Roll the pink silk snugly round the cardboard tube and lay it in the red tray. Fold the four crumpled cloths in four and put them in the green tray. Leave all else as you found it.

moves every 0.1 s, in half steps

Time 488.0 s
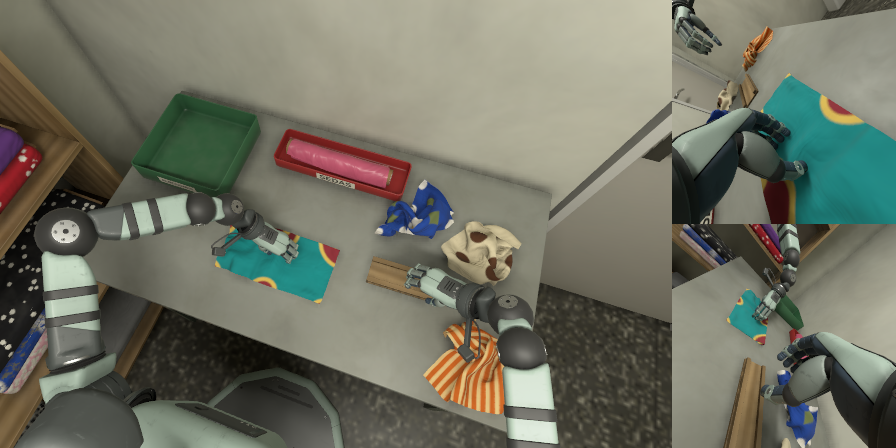C566 R543702304480597516426474562039t512514605i518566605m503566606r489565602e566660213 L462737335501600501406501534040t513486604i518434605m503433605r489436602e383658317

Lt501486498i500509499m500505499r500503500
L496506499498498500500t501490498i500509499m500506499r500505500
Lt500493499i500507499m500505500r500505500
L494506499t500497499m500504500r500505500
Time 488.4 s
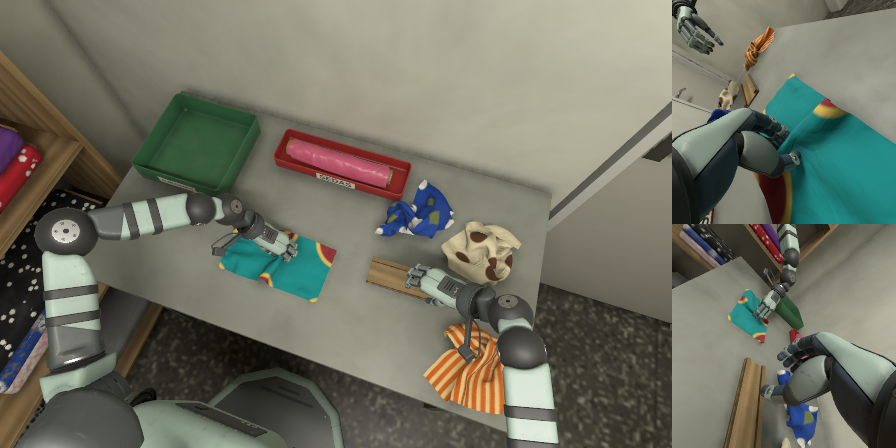C566 R543702304480597516426474562039t512514605i518566605m503566606r489565602e566660213 L462737336502600500406502533017t514472602i518443604m503441604r489442602e383659317

Lt500498500i500504500m500503501r500504500
L495508497t500500501m500502500r500504500
Lt500498500i500504500m500503500r500503500
L494508499498500500500r500503500
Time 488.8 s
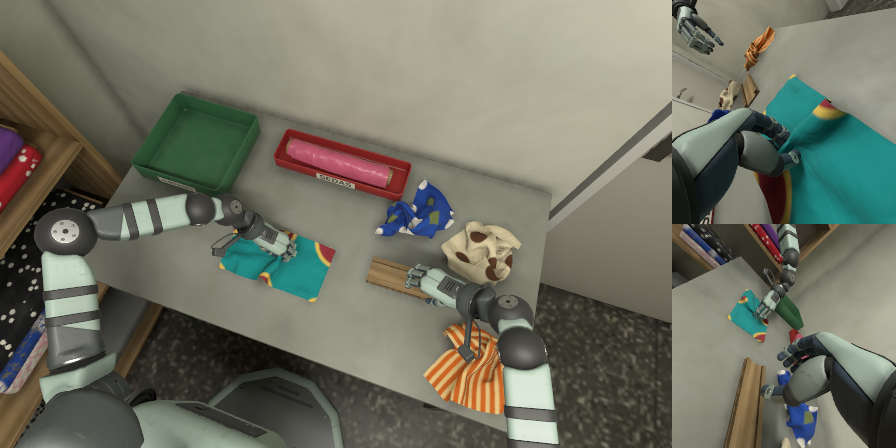C566 R543702304480597517426474562039t512514605i518566605m503566606r489565602e566660213 L463737335502600500406502533015t513471603i518445605m503443604r489446602e383659317

Lt500495499i500505499m500503500r500503500
Lt500496499m500503500
Lt500498500i500503500m500502500
Lt500501500r500502500
L494508499t500502501i500501500
Lt500503501
Lt500504501i500499500
Lt500500501i500502500m500501500
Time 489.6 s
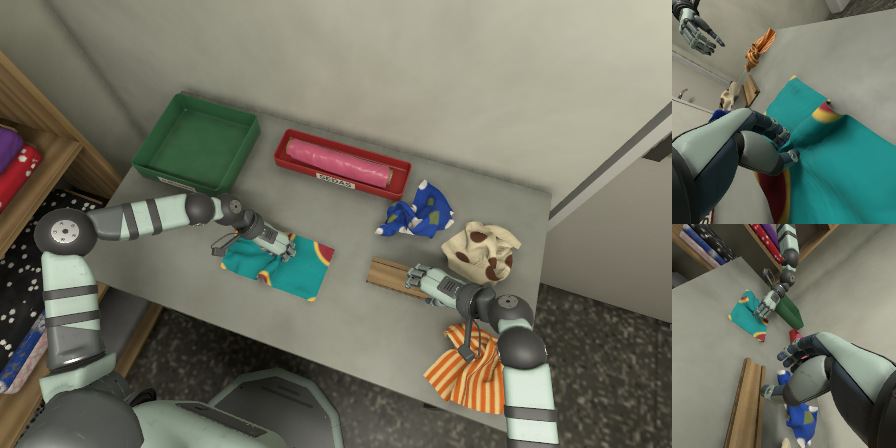C566 R543702304480597517426474562039t512514605i518566605m503566606r489565602e566660213 L463737335503600499406503534010t513470603i518448604m503446604r489451602e382659317

L494506499t500496499i500504499m500502500
L494506499498500500500t501490497i500507498m500504499
Lt501490496i500507498m500504499r500501500
Lt501491497i499506498r500502500
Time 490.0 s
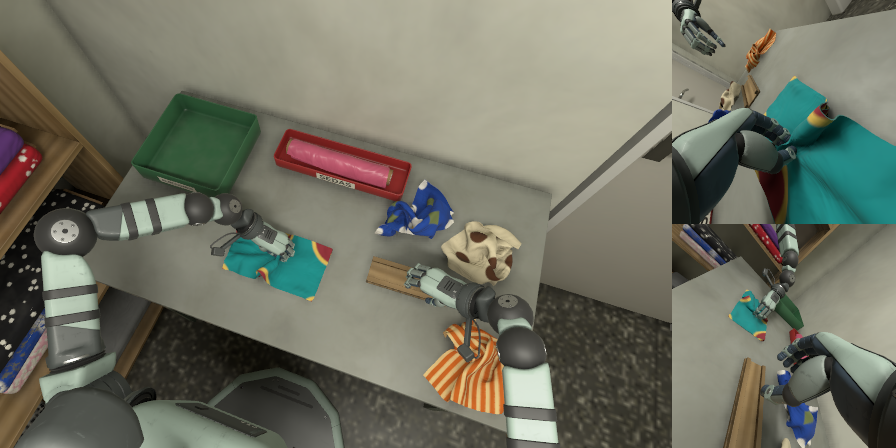C566 R543702304480597516426474562039t512514605i518566605m503566606r489565602e566660213 L462738335503600499406504534001t513464601i517451604m503450604r489452602e382659317

Lm500502500
Li500506499m500502500
L496504499498500500500r500501500
Lt502493497m500503499r500501500
Lt501492497i499507498m500503499r500502500
hold
Lt501491497
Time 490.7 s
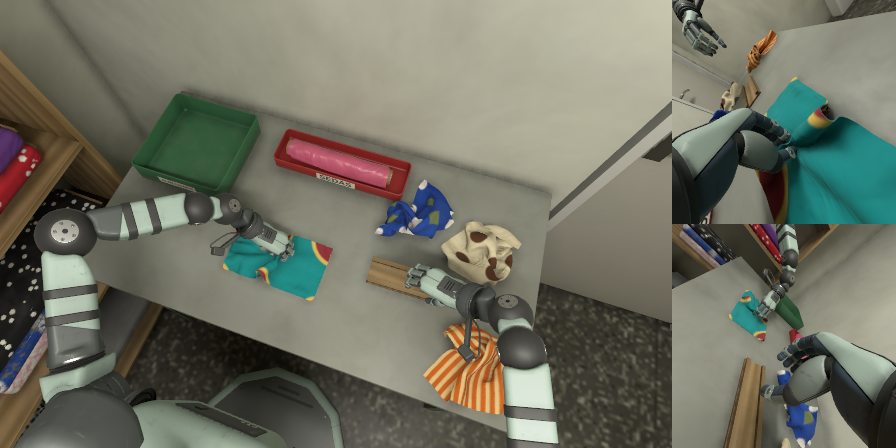C566 R542702304480597516426474562039t512514605i518566605m503566606r489565602e566660213 L462737335504600498406505534001t513465602i517452604m503451604r489454602e382660317

Lr500501500
Lm500503500
Lt502490496i500508497r500501500
L496500499m500504499
L496494499r500501500
L496484499
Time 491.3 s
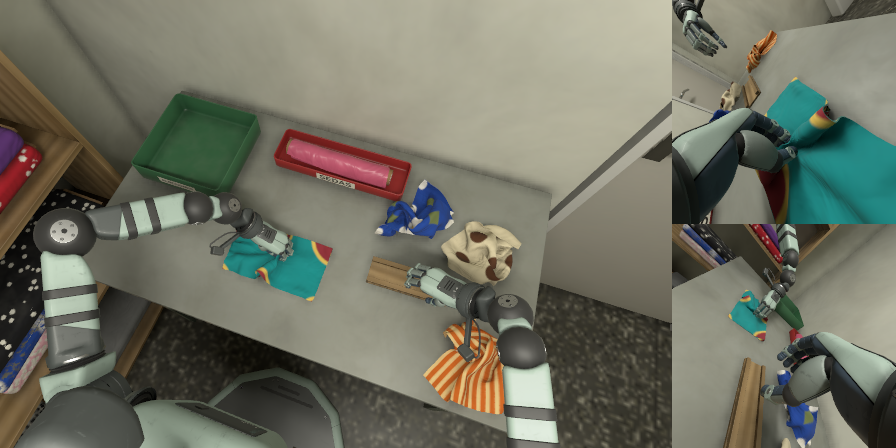C566 R543702304480597516426474562039t512514605i518566605m503566606r489565602e566660213 L462737336504600498406504534000t513465602i517452604m503452605r489455603e382659317

L496470499
L497464497
L499464498
L498466500
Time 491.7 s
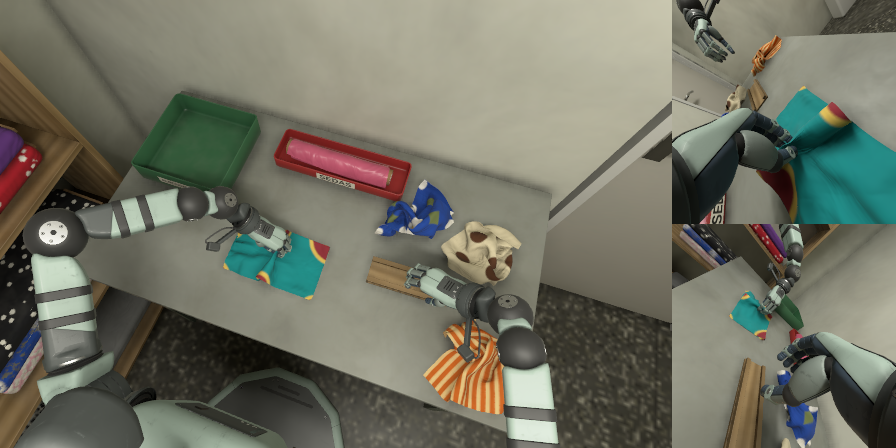C566 R542702304480597516426474562039t512514605i518566605m503566606r489565602e566660213 L462729335504600498406504534000t513465602i517452604m503452605r489455603e381656315

L498466500
L498466500
L499468498
L499476498
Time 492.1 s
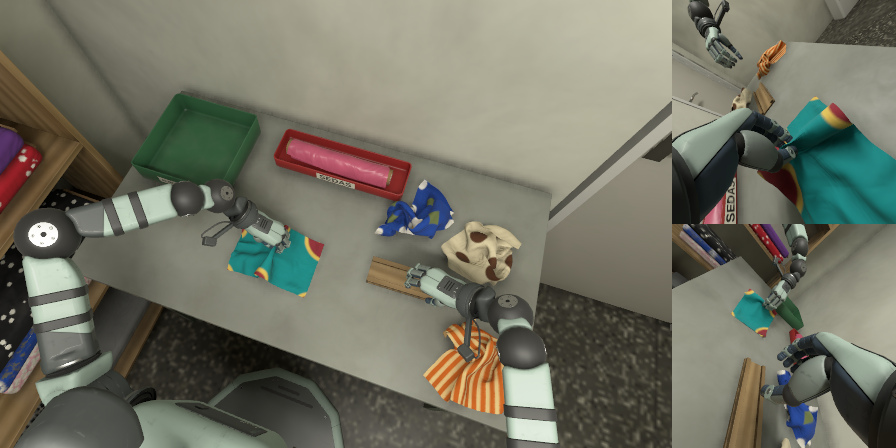C566 R542702304480597516426474562039t512514605i518566605m503566606r489565602e566660213 L462722335504600498406504534000t513465602i517452604m503452605r489455603e380652314

L498482500
L498488500
hold
hold
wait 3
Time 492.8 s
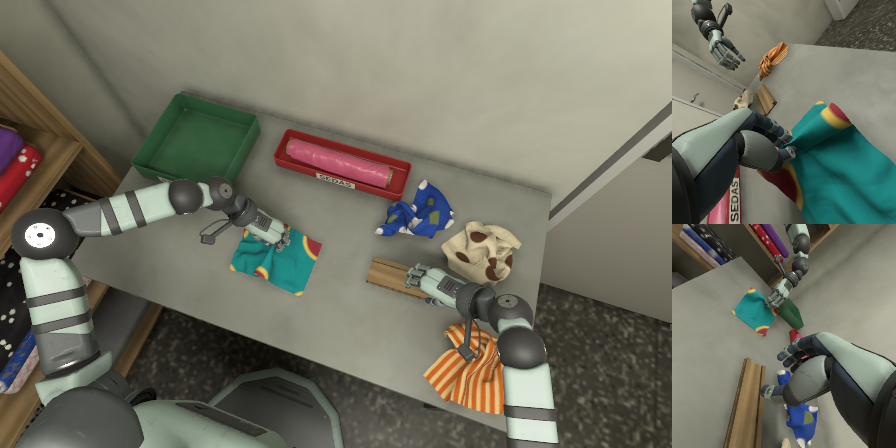C566 R542702304480597516426474562039t512514605i518566605m503566606r489565602e566660213 L462721336504600498406504534000t513465602i517452604m503452605r489455603e380651313

L498486500
L499470498
L499452498500498498500
L499440498500496498500
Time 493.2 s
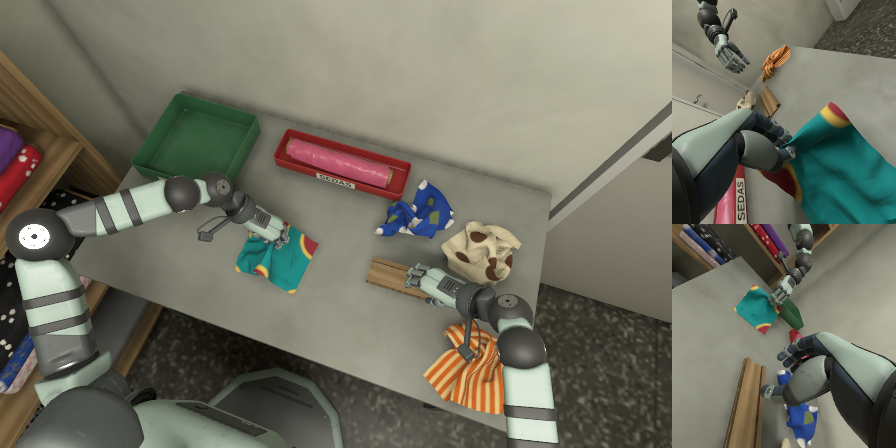C566 R543702304480597516426474562039t512514605i518566605m503566606r489565602e566660213 L462715335504600498406504533000t513465602i517452604m503452605r489455603e379649311

L499436498
L499438498502496500500
L498444500502492500500
L496452501500488498500e492490492
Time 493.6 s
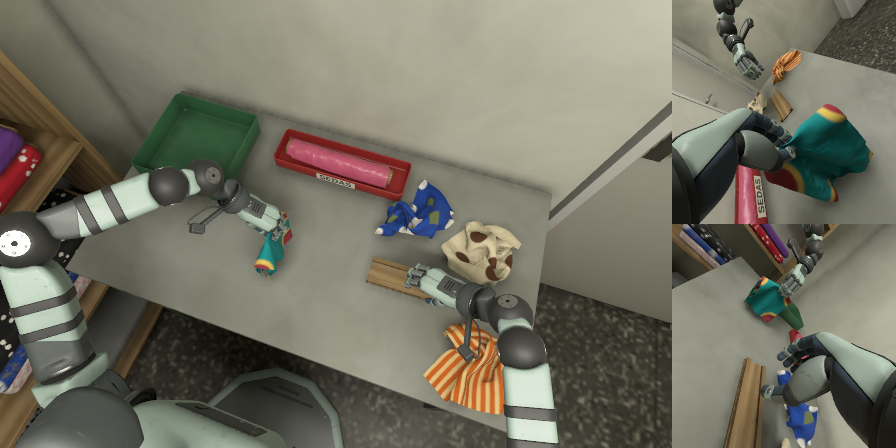C566 R543702304480597516426474562039t512514605i518566605m503566606r489565602e566660213 L462701336504600499404504529000t513465602i517452604m503452605r489455603e378643307

L495462505499482498500e485498494
L494470507500474498500
L492474506500472498500
L492474506501472496500
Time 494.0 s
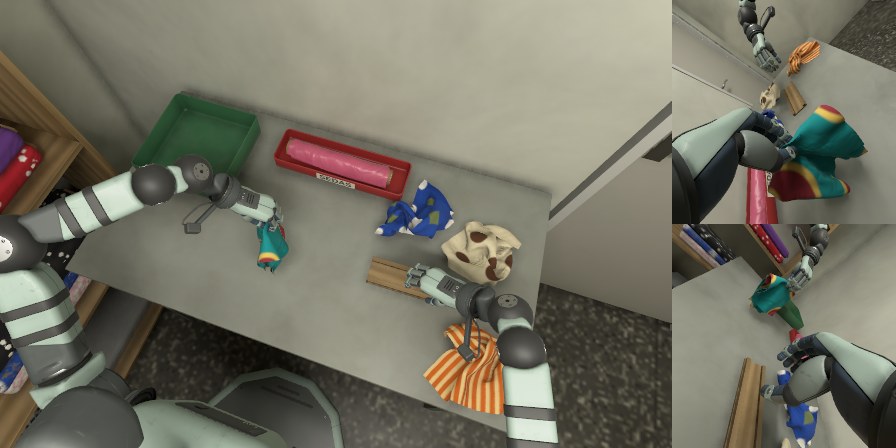C566 R542702304480597516426474562039t512514605i518566605m503566606r489565602e566660213 L461694337506600500401506512000t513465602i517452604m503452605r489455603e374642305

L494474507501472496500
L494476507499472498500
L494476507499472498500
L494476507500470498500
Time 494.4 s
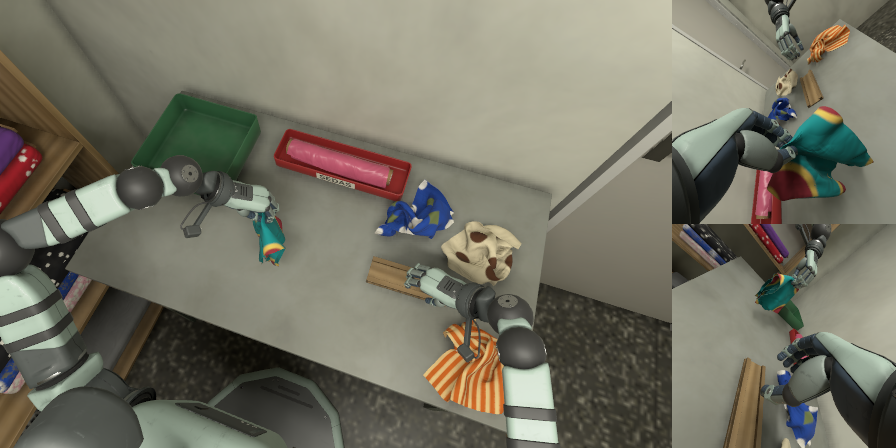C566 R542702304480597516426474562039t512514605i518566605m503566606r489565602e566660213 L460689339508600501401508490000t513465602i517452604m503452605r489455603e371640303

L494476507500470498500
L492478506500472498500
L492482508503472497500
L492486508503472497500
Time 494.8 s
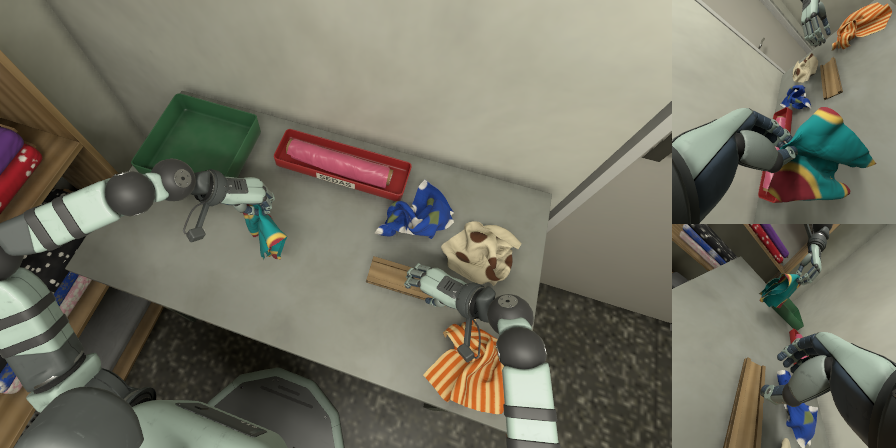C566 R542702304480597516426474562039t512514605i518566605m503566606r489565602e566660213 L460685341509600503405509471000t513465602i517452604m503452605r489455603e370637300

L491486510503472497500
L489488510503472497500
L490488508503472497500
L492488508503472497500
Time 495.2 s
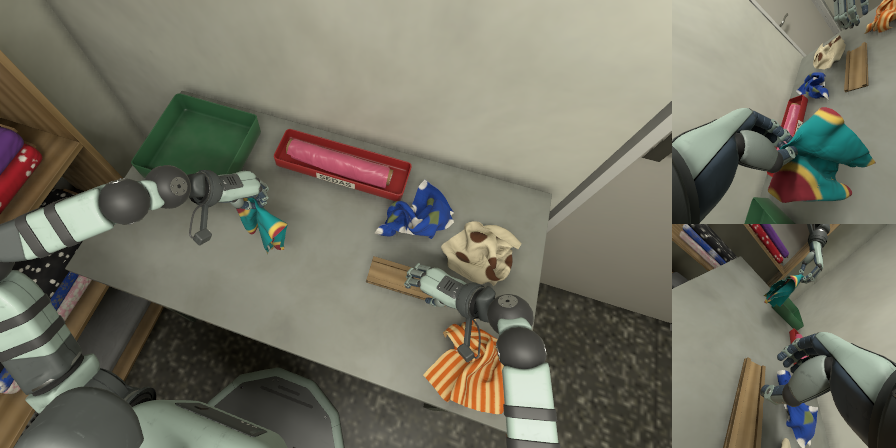C566 R542702304480597516426474562039t512514605i518566605m503566606r489565602e566660213 L458682343510599507414512451000t513465602i517452604m503452605r489455603e369635297

L491490510501472496500e507494498
L491488510501472496500e509494498
L491488510502472499500e512490495
L492488508502472499500
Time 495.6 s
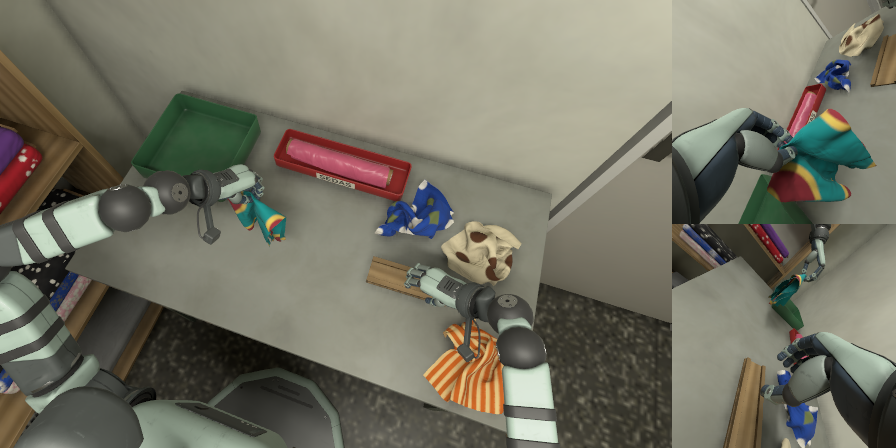C566 R542702304480597516426474562039t512514605i518566605m503566606r489565602e566660213 L456680346510599511429515432000t512465602i517452604m503452605r489455603e371633296

L492490506503474497500
L492490506503478497500
L493492504500484498500
L495494503500488500500
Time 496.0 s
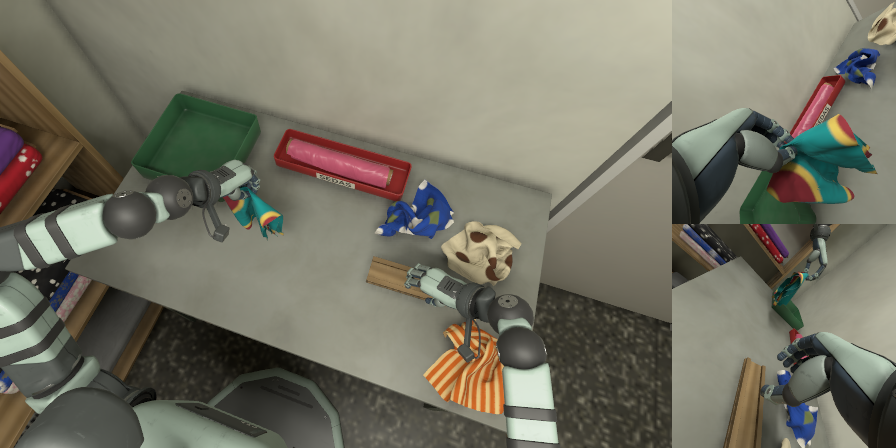C566 R543702304480597516426474562039t512514605i518566605m503566606r489565602e566660213 L455678348510598514442517421000t512465602i517452604m503452605r489455603e373631294

hold
hold
L496500499500500498500
hold
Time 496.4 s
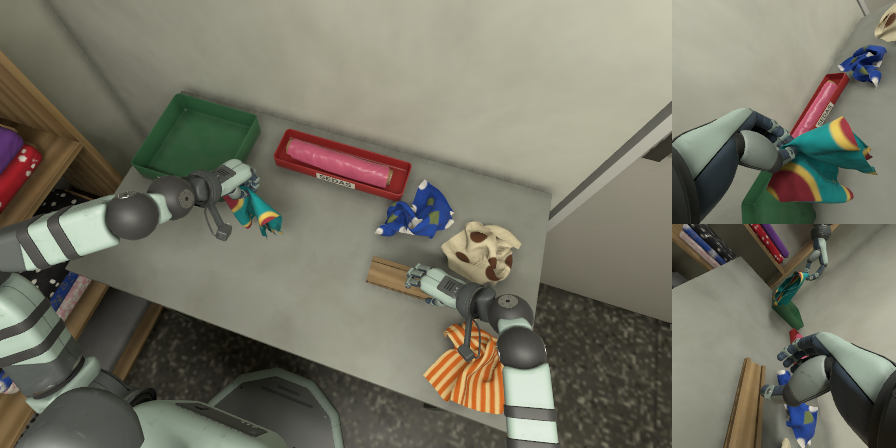C566 R543702304480597516426474562039t512514605i518566605m503566606r489565602e566660213 L455678348510598515444518419000t512465602i517452604m503452605r489455603e374630294

hold
hold
hold
L499498498
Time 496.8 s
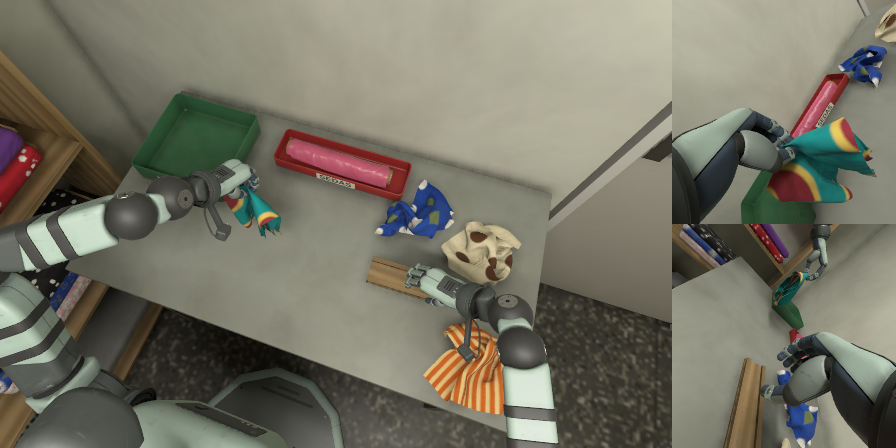C566 R543702304480597516426474562039t512514605i518566605m503566606r489565602e566660213 L455678349510598515444518419000t512465602i517452604m503452605r489455603e373631294

hold
hold
L499500498
hold
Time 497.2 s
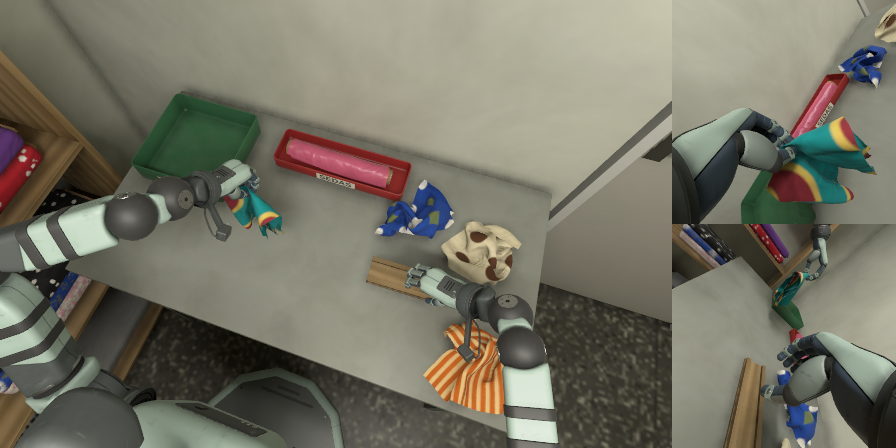C566 R542702304480597516426474562039t512514605i518566605m503566606r489565602e566660213 L455678348510598515444518419000t512465602i517452604m503452605r489455603e374630294

hold
hold
hold
hold
hold
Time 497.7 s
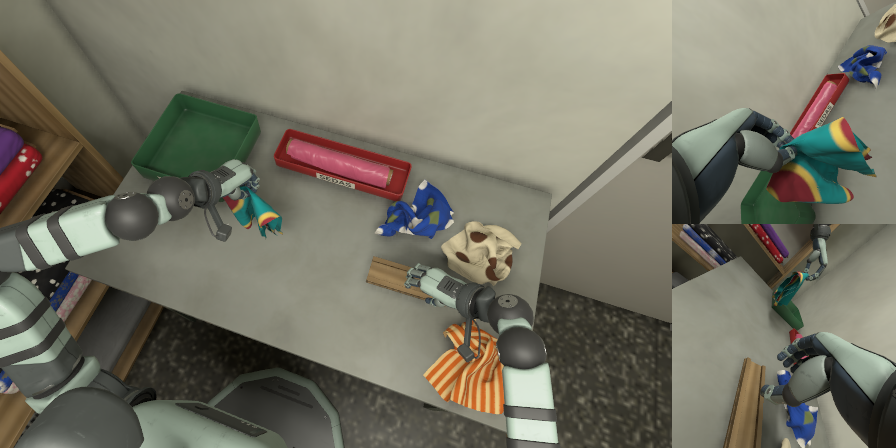C566 R543702304480597516426474562039t512514605i518566605m503566606r489565602e566660213 L455678348510598515444518419000t512465602i517452604m503452605r489455603e374630294

hold
hold
hold
B502502500
B509509500
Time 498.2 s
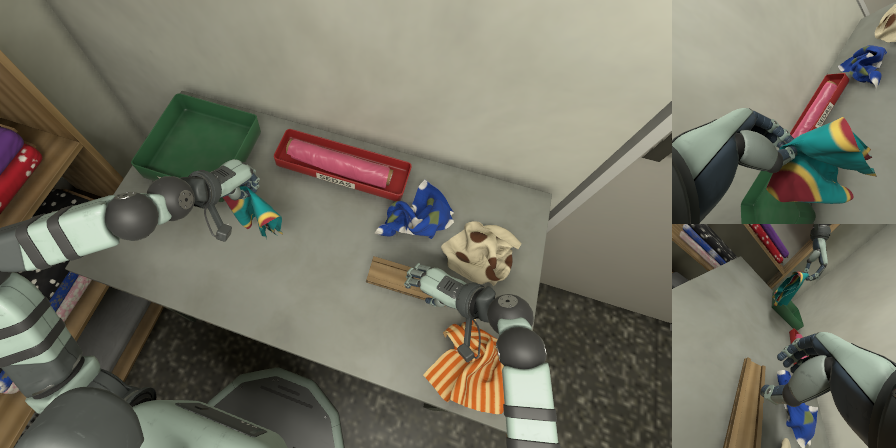C566 R542702304480597517426474562039t512514605i518566605m503566606r489565602e565660213 L455678348510598515444518419000t512465602i517452604m503452605r489455603e373630295

B520521500
B530530500
B535535500
B533534500
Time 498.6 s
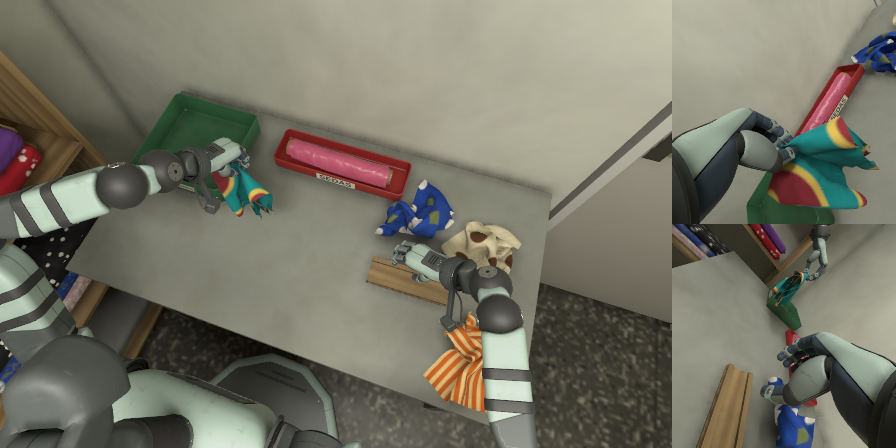C566 R535702320480597516426474562039t512514605i518566605m503566606r489565602e558660229 L447678364510598515444518419000t512465602i517452604m503452605r489455603e366631310

B527528500
B517517500
hold
hold
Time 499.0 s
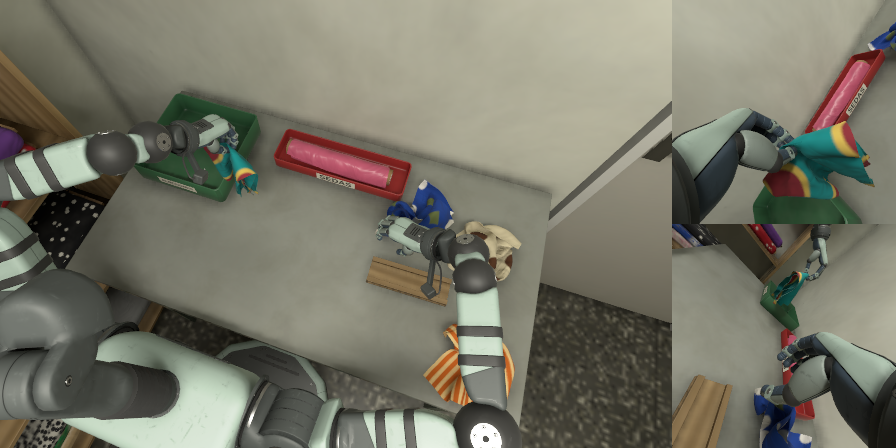C566 R529702330480597516426474562039t512514605i518566605m503566606r489565602e553660238 L442678375510598514444518419000t512465602i517452604m503452605r489455603e361630320

hold
hold
hold
hold
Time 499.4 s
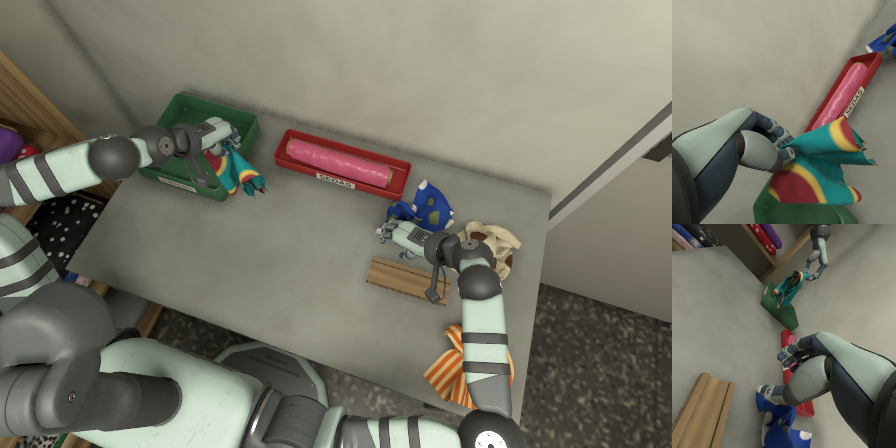C566 R530702329480597516426474562039t512514605i518566605m503566606r489565602e553660238 L443678374510598515444518419000t512465602i517452604m503452605r489455603e361631320

hold
hold
hold
hold
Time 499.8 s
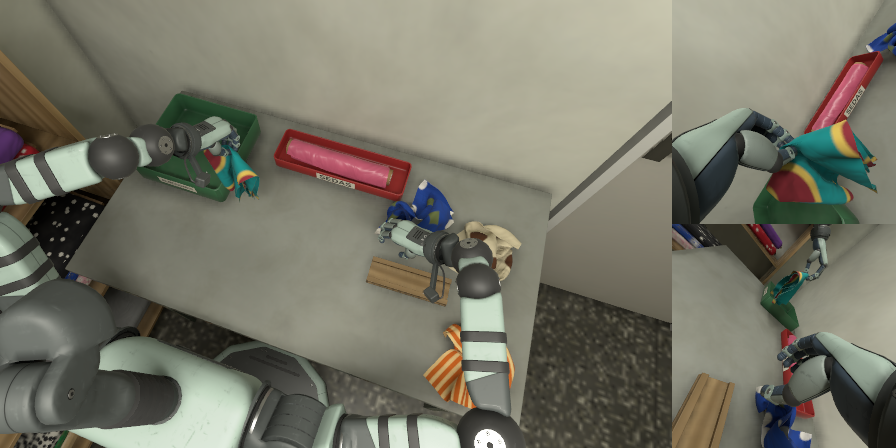C566 R530702329480597517426474562039t512514605i518566605m503566606r489565602e553660238 L443678374510598515444518419000t512465602i517452604m503452605r489455603e361630320

hold
hold
hold
hold
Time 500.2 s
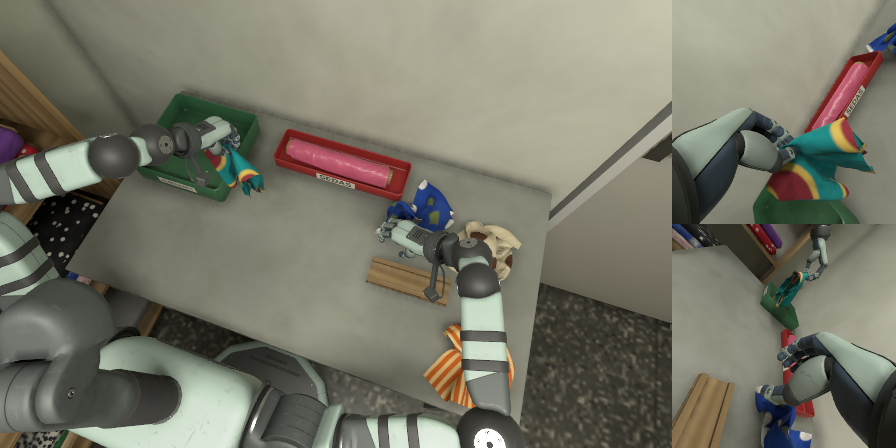C566 R530702329480597516426474562039t512514605i518566605m503566606r489565602e553660238 L443678374510598515444518419000t512465602i517452604m503452605r489455603e361631320

hold
hold
hold
hold
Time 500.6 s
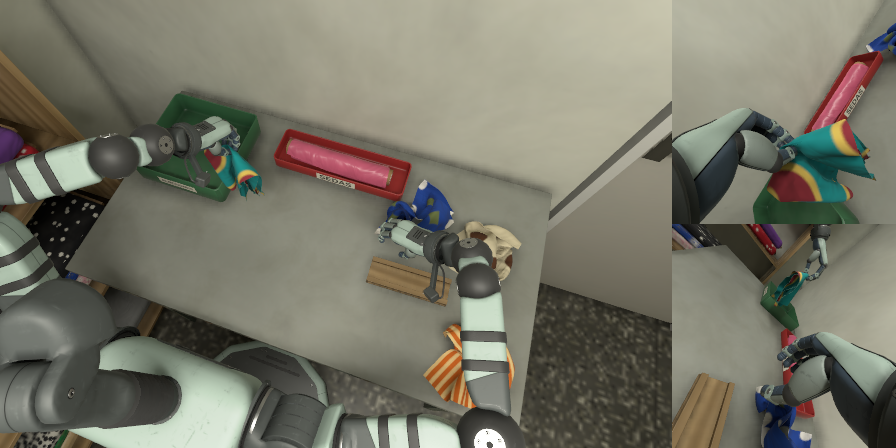C566 R530702329480597516426474562039t512514605i518566605m503566606r489565602e553660238 L443678374510598515444518419000t512465602i517452604m503452605r489455603e361630320

hold
hold
hold
hold
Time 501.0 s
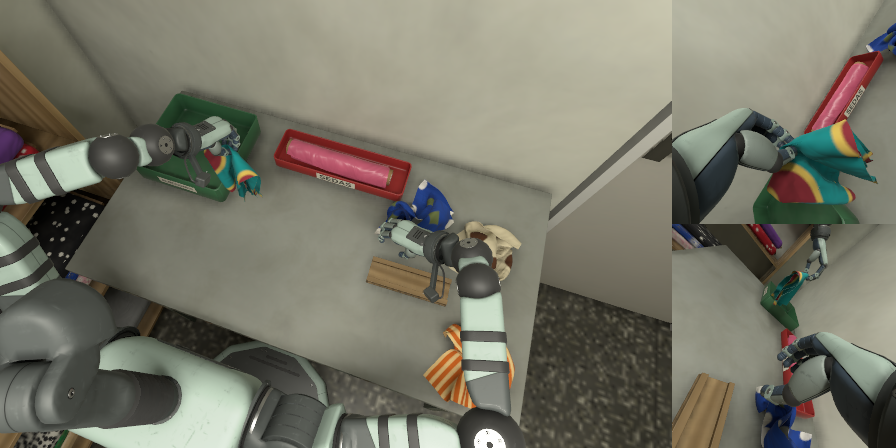C566 R530702329480597516426474562039t512514605i518566605m503566606r489565602e553660238 L443678374510598515444518419000t512465602i517452604m503452605r489455603e361630320

hold
hold
hold
hold
